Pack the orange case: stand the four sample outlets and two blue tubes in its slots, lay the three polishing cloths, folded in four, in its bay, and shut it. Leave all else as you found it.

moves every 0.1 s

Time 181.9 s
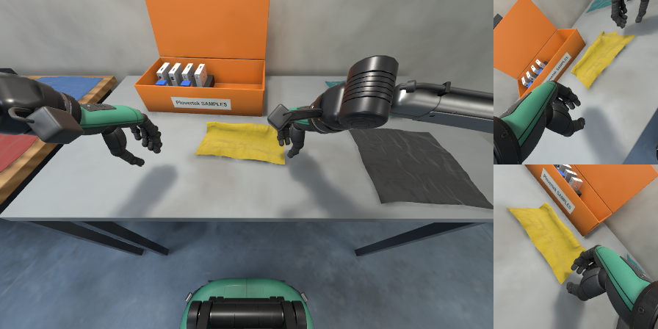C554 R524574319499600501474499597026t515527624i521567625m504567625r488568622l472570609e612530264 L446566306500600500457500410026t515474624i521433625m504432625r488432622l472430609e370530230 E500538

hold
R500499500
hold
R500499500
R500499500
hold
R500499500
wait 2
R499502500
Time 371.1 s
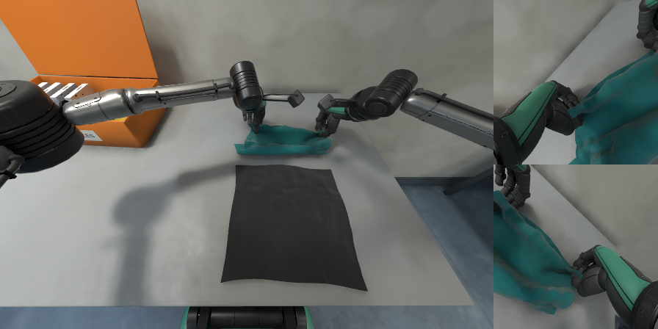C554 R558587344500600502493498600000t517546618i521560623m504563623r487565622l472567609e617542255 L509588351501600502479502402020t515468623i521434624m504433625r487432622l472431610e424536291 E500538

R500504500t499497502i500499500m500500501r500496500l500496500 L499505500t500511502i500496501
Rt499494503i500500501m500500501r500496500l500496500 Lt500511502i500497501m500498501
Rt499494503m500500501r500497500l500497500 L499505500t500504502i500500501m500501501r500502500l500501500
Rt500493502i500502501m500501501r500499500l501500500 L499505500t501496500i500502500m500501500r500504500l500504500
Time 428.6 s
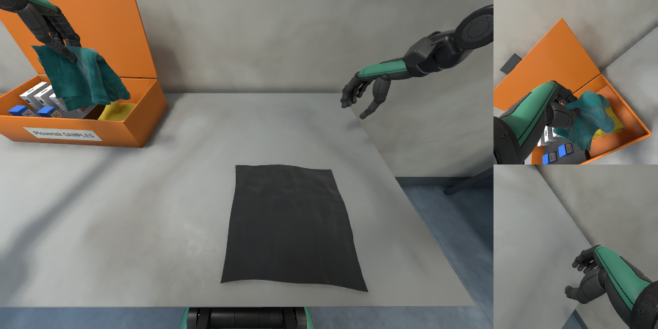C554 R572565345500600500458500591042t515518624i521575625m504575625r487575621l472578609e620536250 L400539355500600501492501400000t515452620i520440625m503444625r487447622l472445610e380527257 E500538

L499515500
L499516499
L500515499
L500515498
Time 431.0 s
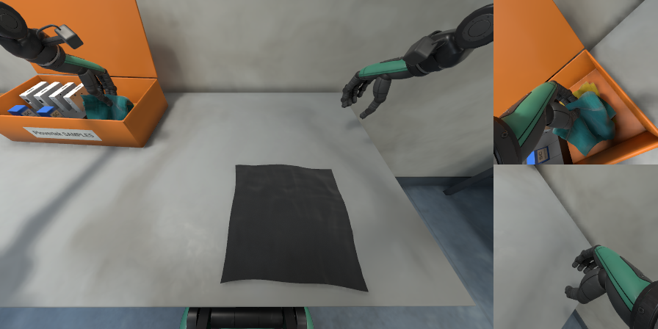C554 R572564345500600500458500591042t515518624i521575625m504575625r487575621l472578609e620536250 L400569358499599487492487401000t515452620i520439625m503444625r487447622l472445610e380533258 E500538

L501509513496500500500
L501509513497500501500
L501509512497500501500
L501509512497500501500
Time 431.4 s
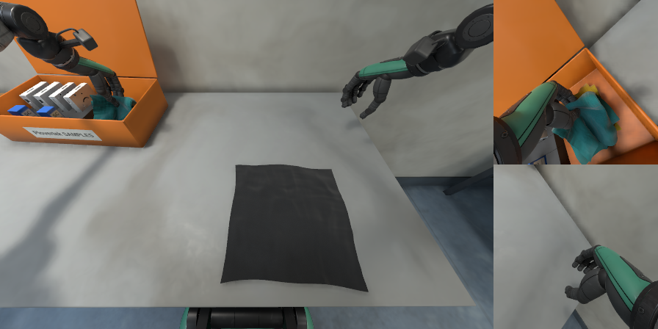C554 R572564345500600500458500591042t515518624i521575625m504575625r487575621l472578609e620536250 L400573362498598482492482402000t515452620i520439625m503444625r487447622l472445610e385534265 E500538

L501509512496500500500
L501509512496500500500
L501508511497500501500
L500506510498500501500
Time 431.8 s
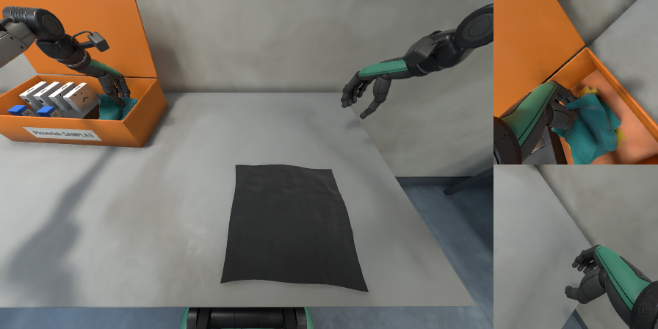C554 R572564345500600500458500591042t515518624i521575625m504575625r487575621l472578609e620536250 L401577367498597476491476403000t515452620i520439625m503444625r487447622l472445610e391535272 E500538

L500504507
L500503504499500500500
L500502502
hold
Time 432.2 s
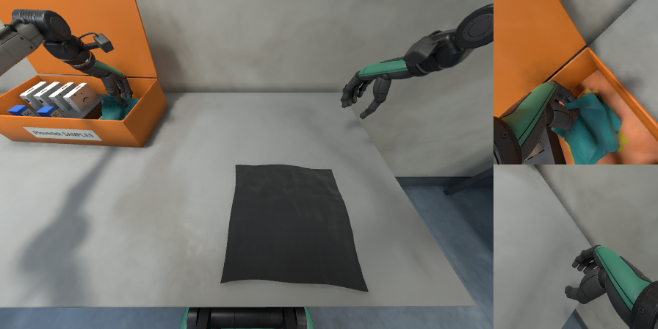C554 R572564345500600500458500591042t515518624i521575625m504575625r487575621l472578609e620536250 L401578369498597475491475404000t515452620i520439625m503444625r487447622l472445610e394535275 E500538

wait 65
Lt503483492i500516494m501506497r500499500l500499500
Lt501499499i500508497m501500499r500495500l500495500
Lt500513503i500501499m501496500r500492500l501494500
Lt500516504i500499500m501495501l500494500
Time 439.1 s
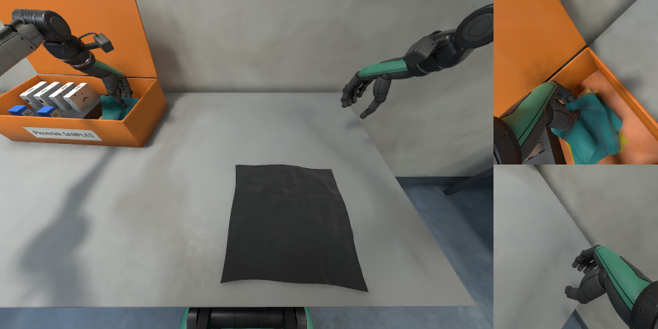C554 R572564345500600500458500591042t515518624i521575625m504575625r487575621l472578609e620536250 L401578369498597475492475404002t515458622i521441625m504441624r487441622l473440610e394535275 E500538

Lt500516503l500495500
Lt500508502
Lt500508500i500494500m500494500r500494500l500493500
Lt500505500
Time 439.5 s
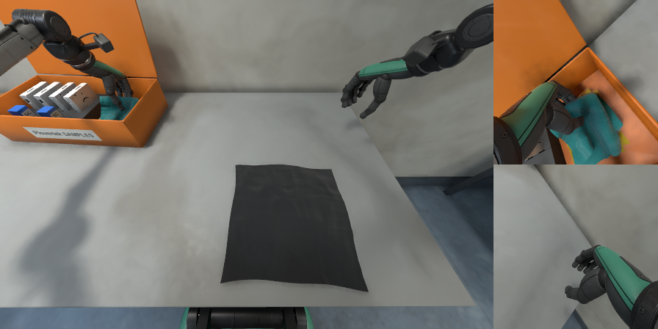C554 R572564345500600500458500591042t515518624i521575625m504575625r487575621l472578609e620536250 L401578369498597475492475404018t515471625i521437625m504437625r487437622l472435610e394535275 E500538

Lt500503500
Li500498500r500498500
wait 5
L500498500i500501500
L500496501502500500500
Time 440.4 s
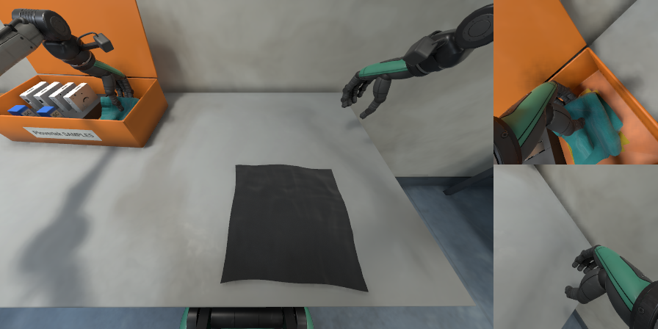C554 R572564345500600500458500591042t515518624i521575625m504575625r487575621l472578609e620536250 L401578369498597475492475404026t515474625i521433625m504433625r487432622l472431609e394535275 E500538

L500494503504500500500
L500493503505500500500i500499500
L501492504506500500500i500499500
L501490505508500499500
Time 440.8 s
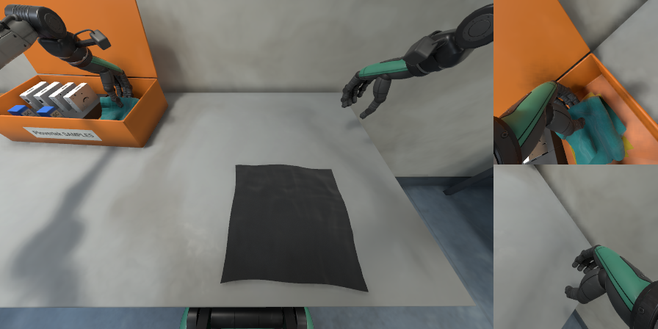C554 R572564345500600500458500591042t515518624i521575625m504575625r487575621l472578609e620536250 L401575371498598483492483402026t515474625i521433625m504433625r487432622l472431609e392535273 E500538

L500488505508500499500e493496493
L500485505508500499500
L500483504508500499500
L501483502507500499500
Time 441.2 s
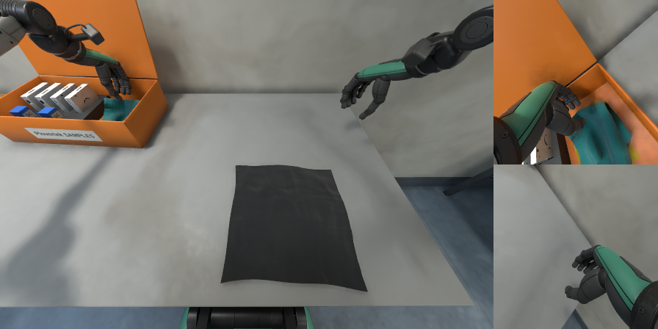C554 R572565345500600500458500591042t515518624i521575625m504575625r487575621l472578609e620536250 L401570374500600494491494401026t515474625i521433625m504433625r487432622l472431609e390534270 E500538

L501482500506500500500
L502481498505500500500
L503481495
L504481492
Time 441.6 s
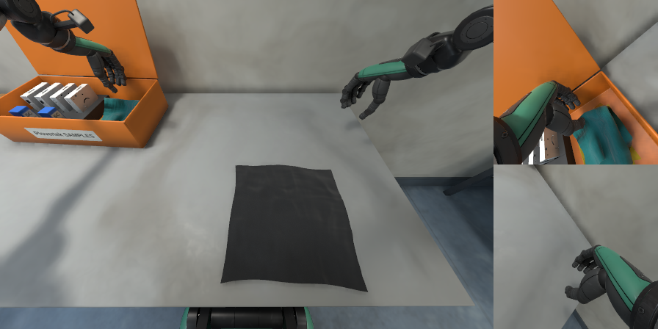C554 R572565345500600500458500591042t515518624i521575625m504575625r487575621l472578609e620536250 L402562373500600500492499400026t515474625i521433625m504433625r487432622l472431609e387533268 E500538

L504482491
L505483491
L504486491
L504487492
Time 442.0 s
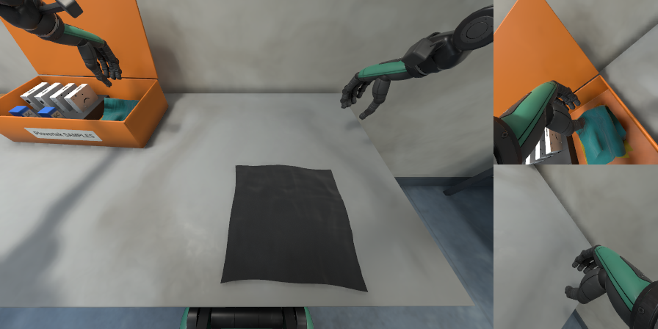C554 R572565345500600500458500591042t515518624i521575625m504575625r487575621l472578609e620536250 L403556369499600499492499400026t515474625i521433625m504433625r487432622l472431609e386531266 E500538

L503490494
L502493496
L501497498
hold
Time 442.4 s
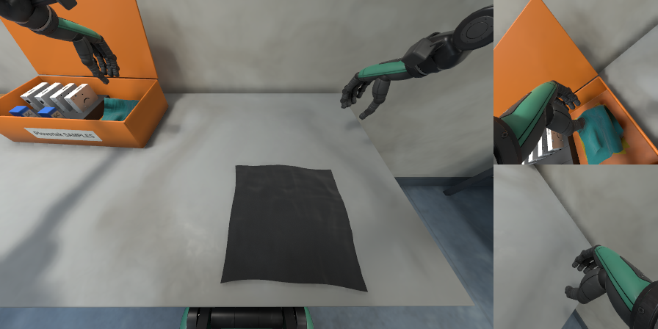C554 R572565345500600500458500591042t515518624i521575625m504575625r487575621l472578609e620536250 L404554368499600499491499400026t515474625i521433625m504433625r487432622l472431609e385530265 E500538

hold
B499500500
B491497500
B477492500
L501498497501500500500 B464487501
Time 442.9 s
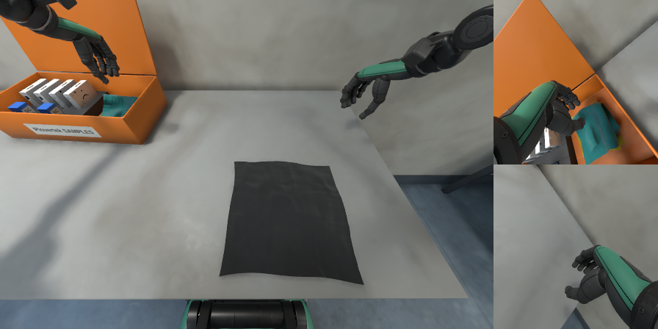C554 R572565345500600499458501591042t515518624i521575625m504575625r487575621l472578609e620535250 L404555367500600498492498400026t515474625i521433625m504433625r487432622l472431609e385530265 E500538

B462487501
B471490500
hold
L497507507
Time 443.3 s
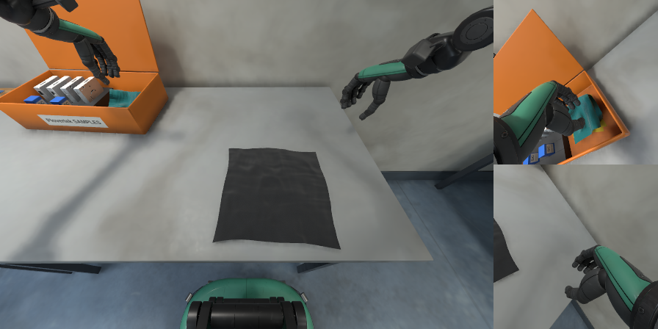C553 R572565346500600500458500591042t515518624i521575625m504575625r487575621l472578609e620536252 L404553368499600501491501400026t515474625i521433625m504433625r487432622l472431609e384531266 E500538

hold
hold
hold
hold
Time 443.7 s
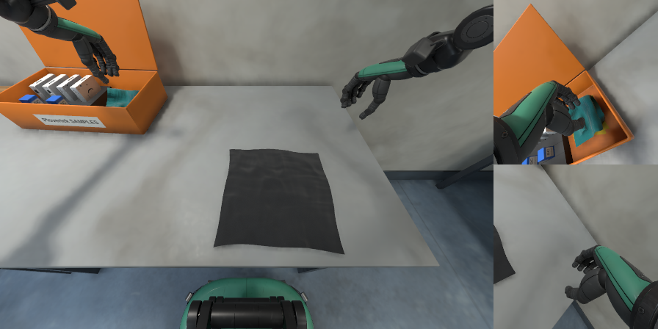C553 R572565345500600500458500591042t515518624i521575625m504575625r487575621l472578609e620536251 L404553368500600500491500400026t515474625i521433625m504433625r487432622l472431609e385530265 E500538

hold
hold
hold
hold
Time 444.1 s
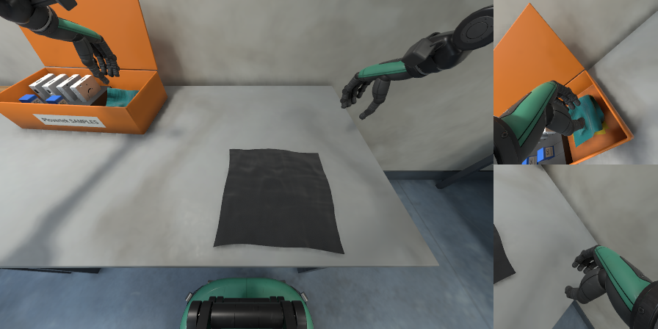C554 R572565345500600499458501591042t515518624i521575625m504575625r487575621l472578609e620536250 L404554367500600500491500400026t515474625i521433625m504433625r487432622l472431609e385530265 E500538

R499499498 L504499498
R497500497500501500500 L509500497t500501500m500499500r500499499l500499500
R495501495500502500500 L516500496500501500500
R494502493500502500500r500501500 L522499494t500502500i500499500m500498500r500498500l500498500
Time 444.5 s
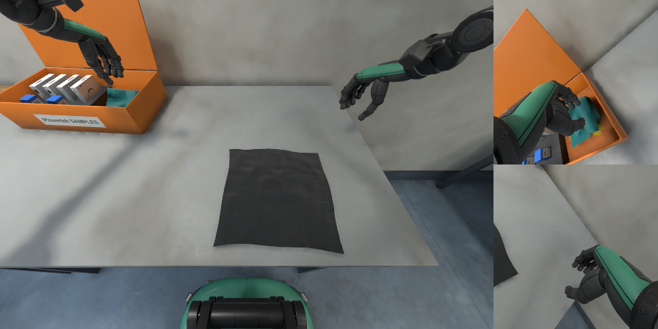C554 R571565344500600500459500591042t515518624i521575625m504575625r487575621l472578609e620536250 L409554366500600500491500400027t515474625i521433625m504432625r487432621l472430609e385531264 E500538

R492501492500503500500 L529499493500501500500t500501500
R490501491500504500500 L533499491500502500500t500502500i500498500m500498500r500498500l500498500
R489501490501504500500 L535500491
R489502489501503500500 L535500491500502500500t500502500i500498500m500498500r500498500l500498500
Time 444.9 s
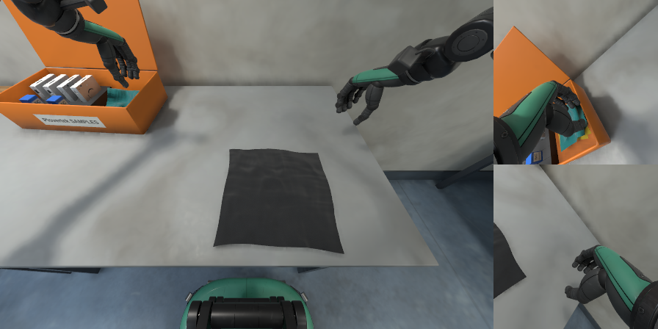C554 R567566340500600500464500593042t515518624i521575625m504575625r487576621l472578609e621536248 L422554363499600500489500401031t515476625i521431625m504430625r487429621l472428609e385531265 E500538

R490502490500503500500 L536500491500502499500i500498500
R490502490500504500500 L536499491t500502500i500498500m500498500r500498500l500498500e504498505
R490502490500504500500 L535501490500502500500
R490501490500504500500i500501500m500501500l500501500 L534501489500502500500t500502500i500498500l500498500
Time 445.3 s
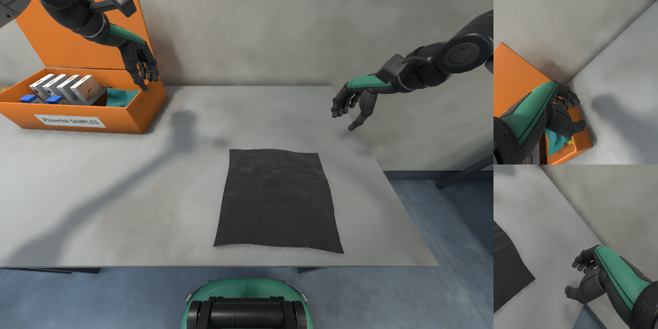C554 R563567337500600501468500595042t515518624i521575625m504575625r487576621l472578609e622535247 L434554360500600500487500401035t515478625i521429625m504428625r487428621l472426609e387531267 E500538

R489501490500504500500 L533503487
R489501490501503500500 L532504486m500499500r500499500
R489502490500503500500 L531507484500501500500
R490502490500504500500 L530508482t501501500i500499500m500499500r500499500l500499500
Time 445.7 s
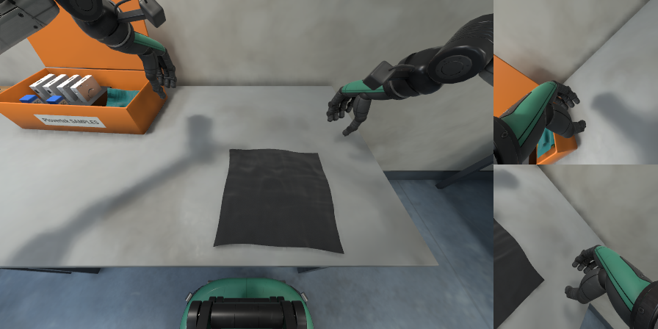C554 R558568332500600501473499596043t515518624i521576625m504576625r487576621l472578609e622536246 L449556353500600501485501401037t515479625i521427625m504427625r487427621l472425610e388532269 E500538

R489502490500504500500 L530509481
R490502490500503500500 L530509481500501500500t500501500m500499500r500499500e503500504
R490502490500503501500 L530509481t500501500
R490502490500504501500t500499500 L529508481t500501500i500499500m500499500r500499500l500499500
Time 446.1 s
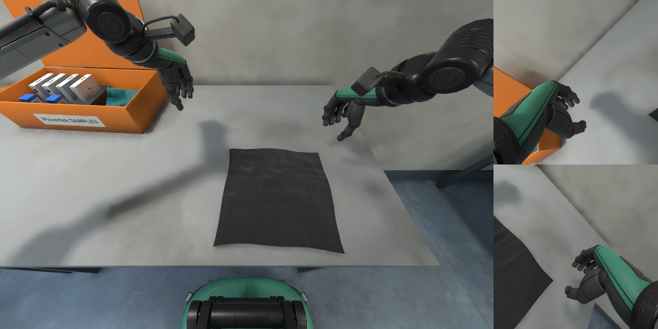C554 R554568328499600501478499598043t515518624i521576625m504576625r487576621l472578609e622536246 L461560345500600501484501401039t515480625i521426625m504426625r487426621l472424610e390532270 E500538

R490501490501504500500 L529509481t500501500
R490502490501504500500 L529509481500501499500t500501500m500499500r500499500l500499500
R490503490500504500500 L529509481t500501500
R491504491500503500500 L530509481500501500500t500501500i500499500m500499500r500499500l500499500
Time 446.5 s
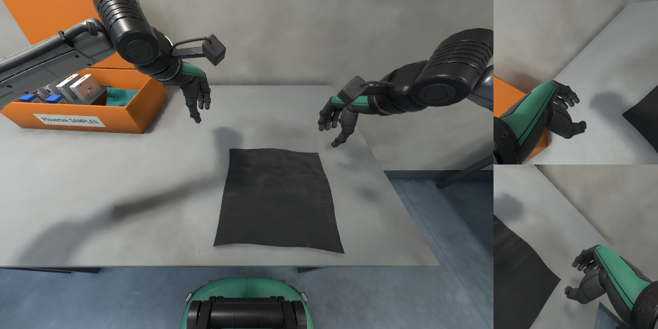C554 R550569324499600502484498599044t515518624i521576625m504576625r487576621l472578609e622536247 L472563337501600501484501401041t515481624i521425625m504425626r487425621l472423610e393534274 E500538

R492505492500503500500 L529510481t500501500
R492507491 L529510481500501500500t500501500m500499500r500499500l500499500e513501511
R493508492500502500500 L528511481t500501500
R494509492 L527512482501501500500t500501500i500499500l500499500
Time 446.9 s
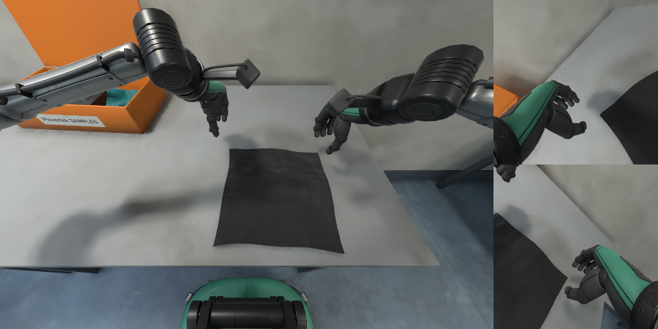C554 R547572321499600502487498599044t515518624i521576625m504576625r487576621l472578609e621537248 L484568330500600501483502402043t515482624i521424625m504424626r487424621l472422610e398535278 E500538

R495510493 L525515482
R496510493 L521517483
R497510494500501500500 L517518485
R497509495 L512517488
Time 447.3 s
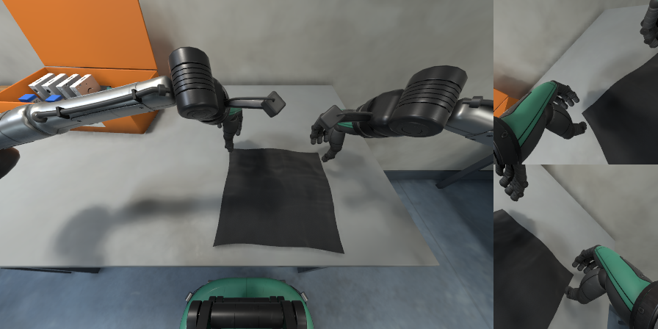C554 R546577319499600502488498599044t515518624i521576625m504576625r487576621l472578609e621538247 L492575323500600502482502402044t515482624i521424625m504424626r487424621l472421610e403539281 E500538

R498507496 L508515491
R498504498 L505510495
L503505497
R500500499
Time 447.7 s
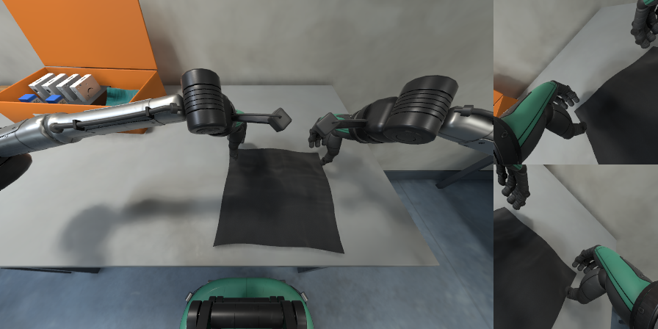C554 R545578318499600502488498599044t515518624i521576625m504576625r487576621l472578609e621539247 L494578321500600502482502402044t515482624i521424625m504424626r487424621l472421610e405541282 E500538

hold
hold
hold
R500501500 L500501500i500501500
R500503500 L500504500
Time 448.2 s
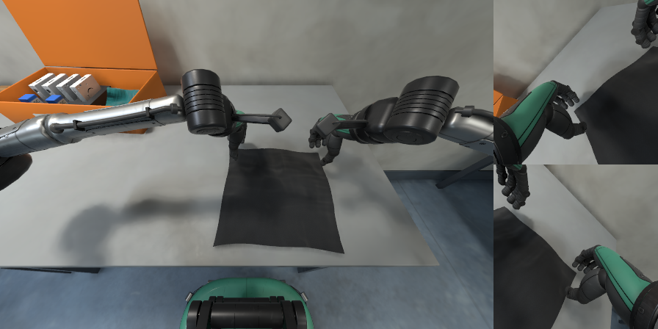C554 R545578318499600502488498599044t515518624i521576625m504576625r487576621l472578609e621539247 L494578321500600502482502402044t515482624i521424625m504424626r487424621l472421610e405541282 E500538

R500506500 L500507500
R499508500 L500508500i500499500
R499509500e499499501 L500509500
R499508500500500499500 L500509500
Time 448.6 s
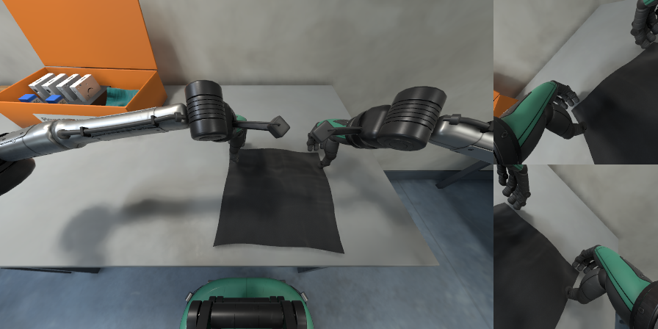C554 R545582318499600502488498599044t515518624i521576625m504576625r487576621l472578609e621540247 L494582321500600502482502402044t515482624i521424625m504424626r487424621l472421610e405543282 E500538

R500506500 L500507499500501500500
R500505499 L501505499
hold
L500501500
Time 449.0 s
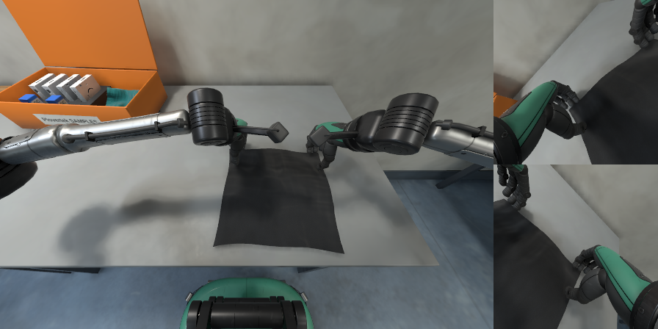C554 R545584318500600502488498599044t515518624i521576625m504576625r487576621l472578609e621540247 L494584321500600502482502402044t515482624i521423625m504424626r487424621l472421610e405544281 E500538

hold
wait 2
R500501500 L500500500
R500502500 L500502500
R500504500 L500504500
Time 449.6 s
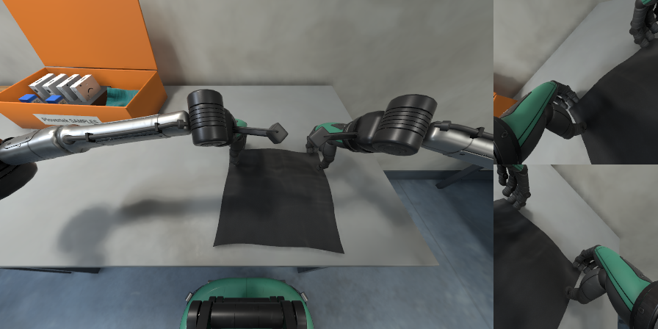C554 R545584318500600502488498599044t515518624i521576625m504576625r487576621l472578609e621540247 L494584321500600502482502402044t515482624i521423625m504424626r487424621l472421610e405544281 E500538

R500504500 L500504500
R500504500 L500504500
R500504500 L500504499
R500504500 L500504499
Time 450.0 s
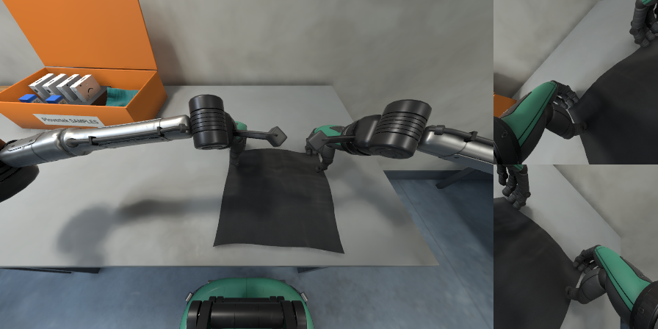C554 R545586318500600502488498599044t515518624i521576625m504576625r487576621l472578609e621540247 L494586321500600502482502402044t515482624i521423625m504424626r487424621l472421610e404545281 E500538

R500504500 L500504500
R500504499 L500505500
R500505499 L500506500
hold
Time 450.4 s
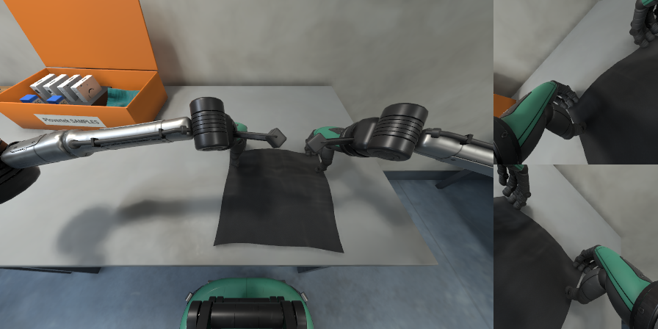C553 R545587319500600502488498599043t514518624i521576625m504576625r487576621l472578609e621541247 L494587322501600502482502402044t514482624i521423625m504424626r487424621l472421610e405545282 E500538

L500505500
Lt501500500
R500505500
Rt501499501 Li499501500
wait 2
Rt501504500i500498500m500499500r500496500l500496500 Lt501497500i500502500m500501500r500504500l500504500
R500504500t502512498i500494499m500497499r500495500l500494500 L500504500t501489499i500506499m500503499r500506500l500506500
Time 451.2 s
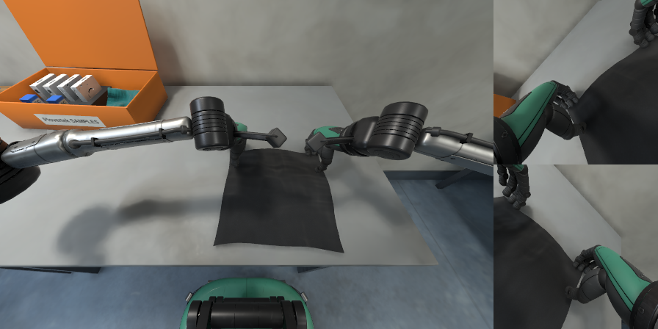C554 R545587319500600502488498599043t514518624i521576625m504576625r487575621l472578609e621541248 L494587322501600502482502402043t514482624i521424625m504424625r487425621l472422610e405545281 E500538

Rt502520496i500490499m500495499r500495500 Lt502482497i500509499m500505499
Rm500495499r500497500l501497500 Lt502482497i500508499m500505499r500503500l500504500
Rt501510498i500494499m500495500r500496500l501497500 Lt502487497i500507499m500505499r500504500l500504500
Rt500500501i500497500r500495500l500495500 Lt500497500m500504500r500505500l500505500
